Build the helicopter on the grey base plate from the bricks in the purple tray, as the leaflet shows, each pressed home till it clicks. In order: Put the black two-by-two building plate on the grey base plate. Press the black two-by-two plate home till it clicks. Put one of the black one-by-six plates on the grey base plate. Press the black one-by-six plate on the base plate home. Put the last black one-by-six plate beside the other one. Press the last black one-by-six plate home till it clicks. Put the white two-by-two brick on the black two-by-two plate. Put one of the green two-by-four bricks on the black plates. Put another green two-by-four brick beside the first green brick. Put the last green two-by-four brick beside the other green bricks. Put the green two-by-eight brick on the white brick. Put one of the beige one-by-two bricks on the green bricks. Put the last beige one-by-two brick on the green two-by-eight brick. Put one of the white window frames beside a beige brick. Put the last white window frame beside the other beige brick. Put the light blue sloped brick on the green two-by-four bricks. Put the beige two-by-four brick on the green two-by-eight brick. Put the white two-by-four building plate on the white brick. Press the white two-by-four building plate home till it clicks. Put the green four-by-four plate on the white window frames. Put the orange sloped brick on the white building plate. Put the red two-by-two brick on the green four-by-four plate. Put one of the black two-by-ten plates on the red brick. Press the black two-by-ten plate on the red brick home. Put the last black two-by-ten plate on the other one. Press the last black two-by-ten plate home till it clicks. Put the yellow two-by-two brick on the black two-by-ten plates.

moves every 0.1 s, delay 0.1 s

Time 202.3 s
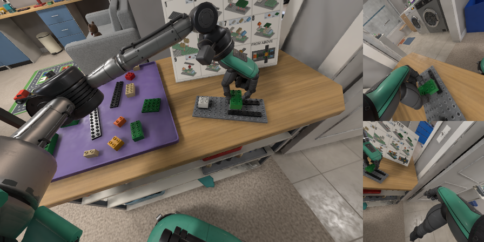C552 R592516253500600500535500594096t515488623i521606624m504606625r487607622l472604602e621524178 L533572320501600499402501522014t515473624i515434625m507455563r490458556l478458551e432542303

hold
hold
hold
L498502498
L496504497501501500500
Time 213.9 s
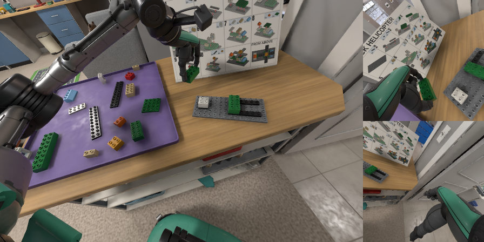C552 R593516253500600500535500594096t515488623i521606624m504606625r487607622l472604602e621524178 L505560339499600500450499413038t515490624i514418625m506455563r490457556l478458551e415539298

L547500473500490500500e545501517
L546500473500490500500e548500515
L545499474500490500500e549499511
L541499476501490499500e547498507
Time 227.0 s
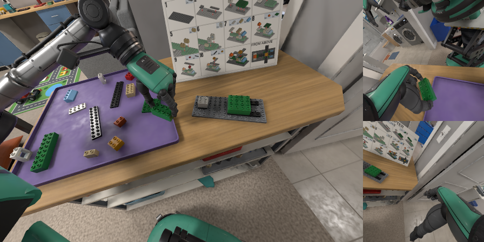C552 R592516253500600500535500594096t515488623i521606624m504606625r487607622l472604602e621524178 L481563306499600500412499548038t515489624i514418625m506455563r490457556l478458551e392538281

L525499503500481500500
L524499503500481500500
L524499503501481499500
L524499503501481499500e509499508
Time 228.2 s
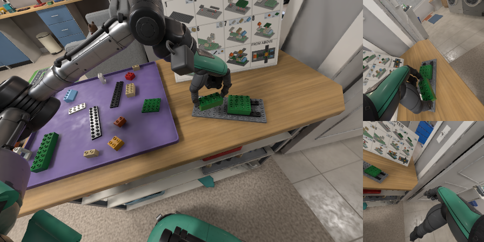C552 R592516253500600500535500594096t515488623i521606624m504606625r487607622l472604602e621524178 L513561311500600500406500466038t514489624i514418625m506455563r490457556l478458551e410540295

L525499503501481500500
L525499503501481500500
L524498503501481500500
L524498503500481500500e533494510
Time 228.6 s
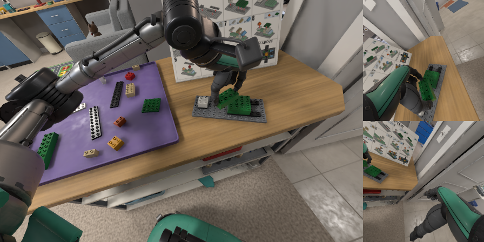C552 R592516253500600500535500594096t515488623i521606624m504606625r487607622l472604602e621524178 L524561312500600500419500441038t514489624i514418625m506455563r490457556l478458551e423540301

L525499503500481500500e534493508
L525499504501481500500
L524499503501481500500
L524500503501481500500
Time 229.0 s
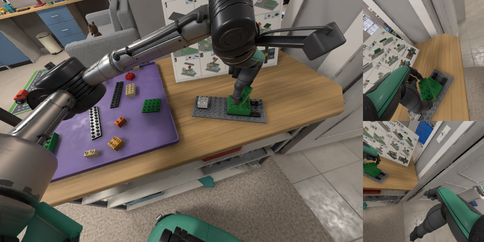C552 R593516253500600500535500594096t515488623i521606624m504606625r487607622l472604602e621524178 L535561314500600500439500421038t514489624i514418625m506455563r490457556l478458551e438538305

L525500503501481500500
L525502503500481500500
L523505503500482500500
L516513502501487500500
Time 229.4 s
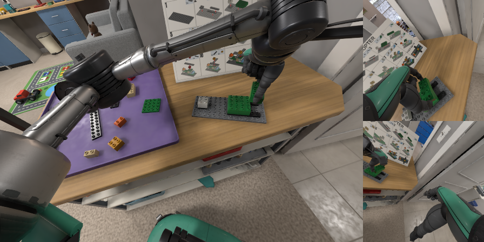C552 R593516253500600500535500594096t515488623i521606624m504606625r487607622l472604602e621524178 L546562315500600499464499407038t514489624i514418625m506455563r490457556l478458551e454536305

L509520501501493499500e510505498
L503521500500497499500
L500518500
L500513500
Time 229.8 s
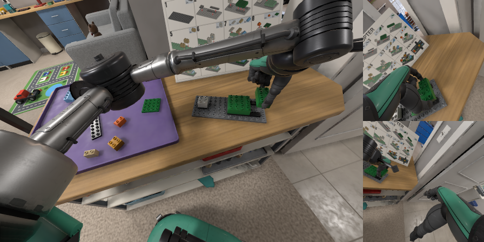C552 R592516253500600500535500594096t515488623i521606624m504606625r487607622l472604602e621524178 L550570316501600500477500403038t514489624i514418625m506455563r490457556l478458551e461539303

L500510499
hold
hold
hold
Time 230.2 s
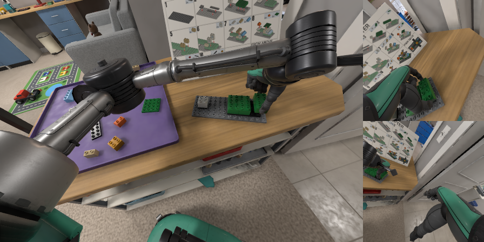C552 R592516253500600500535500594096t515488623i521606624m504606625r487607622l472604602e621524178 L550573316501600500477500403038t514489624i514418625m506455563r490457556l478458551e460540303

hold
L496501500
L493503500501499500500
L493505500
L496505501
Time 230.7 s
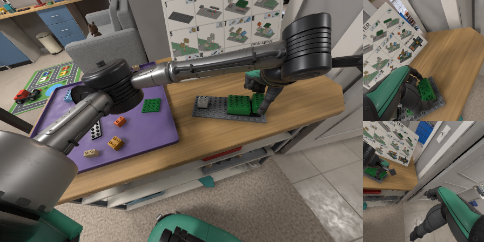C552 R592516253500600500535500594096t515488623i521606624m504606625r487607622l472604602e621524178 L549574316501600500478501403038t514489624i514418625m506455563r490457556l478458551e459541303

L498505502
L499504502
L499503501
L499504500
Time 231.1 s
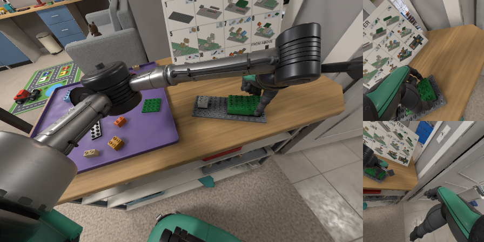C552 R592516253500600500535500594096t515488623i521606624m504606625r487607622l472604602e621524178 L548576316501600501478501402038t514490624i514418625m506455563r490457556l478458551e458542304

L500506500
L500507500
L499508500
L499508500
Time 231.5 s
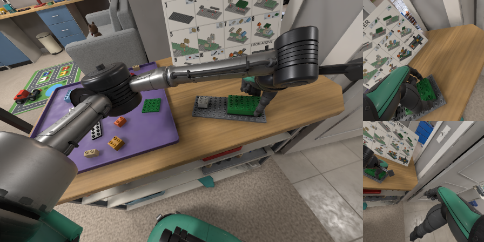C552 R592516253500600500535500594096t515488623i521606624m504606625r487607622l472604602e621524178 L548577317501600501478501402038t514489624i514418625m506455563r490457556l478458551e458542304

L499510500
L499511500
L499511500
L499511500499500501500
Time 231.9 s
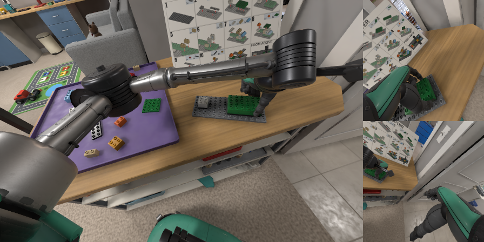C552 R593516253500600500535500594096t515488623i521606624m504606625r487607622l472604602e622524178 L548577317502600501478501402038t514489624i514418625m506455563r490457556l478458551e457543304

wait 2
L499508500t502479497i503521497
L499506500t501500500i500500501
L499504500t500501500i500499500
L500502500
Lt500501500i500500499
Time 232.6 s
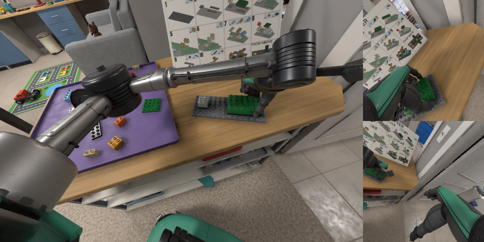C552 R592516253500600500535500594096t515488623i521606624m504606625r487607622l472604602e621524178 L548578316501600500478500402042t514492624i514416625m506455563r490457556l478458551e457543303

Lt500501500i500499500
Lt500505500i500495500m500501503r500502502l500501502
Lt500503500i500494500m500502507r500501504l500501503
Lt501501500i501498500m500502507r500502507l501503504
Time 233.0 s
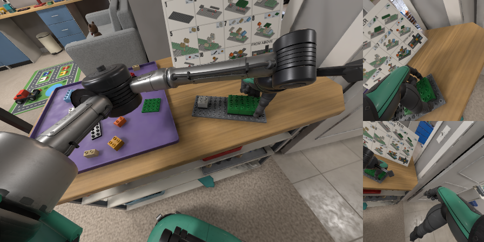C552 R592516253500600500535500594096t515488623i521606624m504606625r487607622l472604602e621524178 L548578316501600500478500402044t514494624i514414625m506455563r490457556l478458551e457543303

Lt501502500i501497500m500501507l501501505
L500497500m500500505r500500504
L500494500r500500502l500500503
L500487500r500500502e500491501
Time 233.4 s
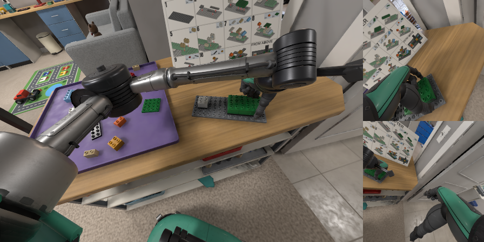C552 R592516253500600500535500594096t515488623i521606624m504606625r487607622l472604602e621524178 L548577316501600500478500402049t515497624i515409625m506457572r490459563l479461557e457543303

L497481500l500500502
L486478504500502500500
L473481509500505500500t500497500i500504500m500500501r500501501
L459486515500507500500t500491500i500510500r500501501
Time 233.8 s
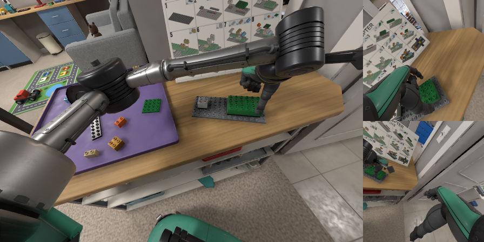C552 R593516253500600500535500594096t515488623i521606624m504606625r487607622l472604602e621524178 L545571317501600500477500403050t515497624i515408625m506457574r490459565l478461559e455539304

L450493518500509500500t500488500i500513500
L447498518499510500500t500498500i500502500e438499494
L447499518499509500500t500490500i500510500m500500499r500500499e439497489
L447498519500509500500t499500500i500503500m500500499r500500501e441497483
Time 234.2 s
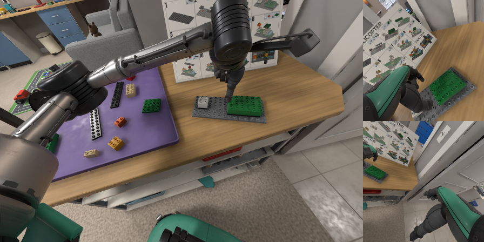C552 R593516253499600500535500594096t515488623i521606624m504606625r487607622l472604602e621524178 L526567324501600500465501406035t515488624i515419625m506457575r490460566l478460559e433539304

L447499519500509501500t500497500i500504500m501500500e444497478
L447499518499509500500t500497500i500505500m500500501r500500501
L446499516499509500500t502483498i502517497m500500498r500500497l501500498
L446499514500509500500t500499500i500501500m499500500r500500499l500501500
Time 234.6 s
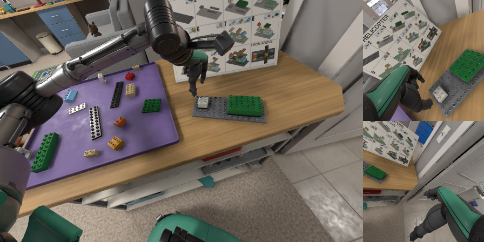C552 R593516253499600500535500594096t515488623i521606624m504606625r487607622l472604602e621524178 L503566332501600500452501412030t515485624i515424625m507457574r490460567l478460559e408537294

L445499512500509500500t500502500i500494500
L445499508499510500500m500500501
L444498505499510500500r500500501
L444498500500509500500
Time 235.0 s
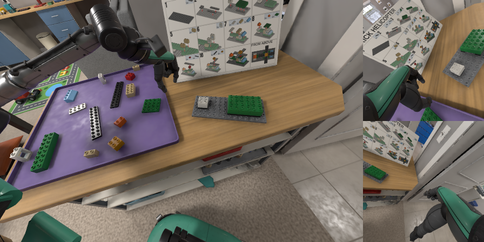C552 R593516253499600500535500594096t515488623i521606624m504606625r487607622l472604602e621524178 L479566337501600500440501420027t515482624i516424625m506457574r490460565l478461559e390533279

L444499496500509500500
L444499492500509500500
L445499488500509500500e483483455
L446500483499509500500e487487455
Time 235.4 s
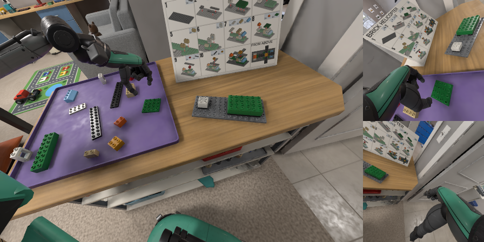C552 R593516253499600500535500594096t515488623i521606624m504606625r487607622l472604602e621524178 L455565336501600501430501429028t515483624i515423625m506457574r490460566l478461559e378525259

L448499480499510500500e491488457
L449500476499510501500
L451500473499510501500
L453500470500510500500
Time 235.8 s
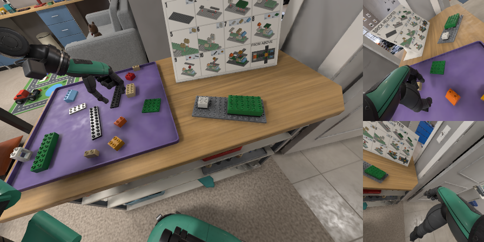C552 R593516253500600500535500594096t515488623i521606624m504606625r487607622l472604602e621524178 L432565327500600501421501439028t515483624i515423625m506457574r490460566l478461559e374519240

L454500467499510500500
L454500466499510500500
L455500466499510500500
L455501466499510501500
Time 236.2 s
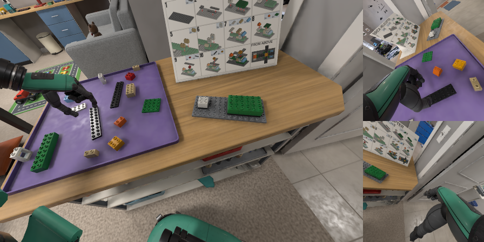C552 R593516253500600500535500594096t515488623i521606624m504606625r487607622l472604602e621524178 L412565314501600501413501451028t515483624i515423625m506457574r490460566l478461559e374518222

L455501466499510501500e505507476
L456502467499509501500
L459504469498509500500
L466509474498508500500
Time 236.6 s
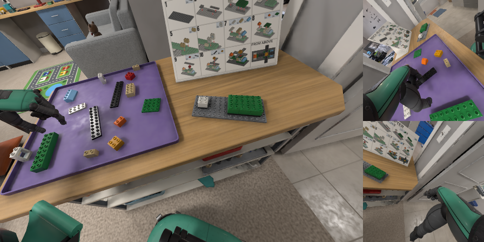C552 R592516253500600500535500594096t515488623i521606624m504606625r487607622l472604602e622524178 L393565299501600502407501462028t515483624i515423625m506457574r490460566l478461559e377520210

L475513481498506501500
L486515489
L495514496499502501500
L499509499
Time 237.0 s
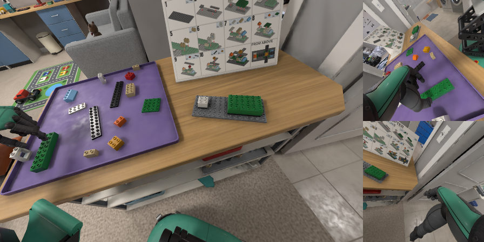C552 R592516253500600500535500594096t515488623i521606624m504606625r487607622l472604602e622524178 L382570291501600501405501470028t515483624i515423625m506457574r490460566l478461559e378521207

hold
hold
hold
L499503498
L499507496501499501500
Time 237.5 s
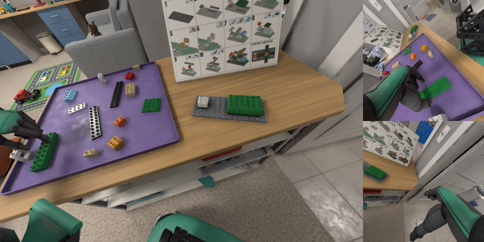C552 R592516253500600500535500594096t515488623i521606624m504606625r487607622l472604602e622524178 L381572291500600500404500471028t515483624i515423625m506457574r490460566l478461559e378521207

L499511496
L500512498501500501500
L500510500
L500507500
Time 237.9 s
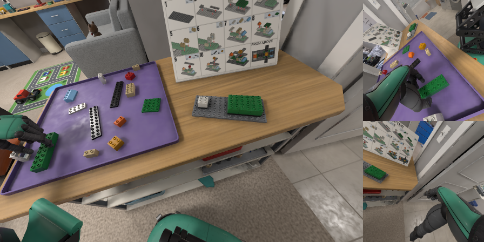C552 R592516253500600500535500594096t515488623i521606624m504606625r487607622l472604602e622524178 L381576290499600502404499470028t515483624i515423625m506457574r490460566l478461559e378522205

L500504500
hold
hold
Lt500496500i500502500
